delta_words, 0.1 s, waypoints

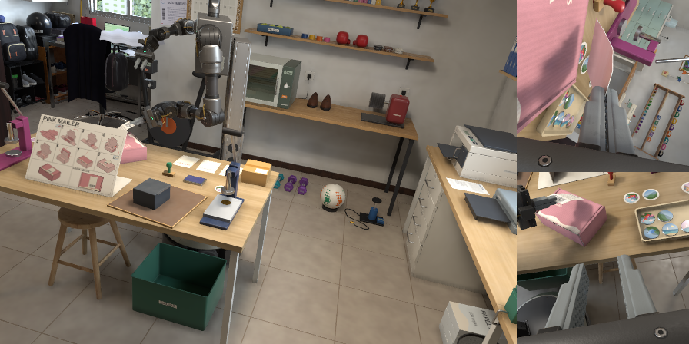R -661 531 2432, -17 59 -79, -98 -3 18, 29. L -588 749 2034, -86 36 -35, -30 -93 -23, 0. Base. Camera 914, 5 42 90, 99 -13 0

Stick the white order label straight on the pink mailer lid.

R left 1 tipaway 1 L left 8 down 24 near 6 tipaway 0 close 1 B500500500
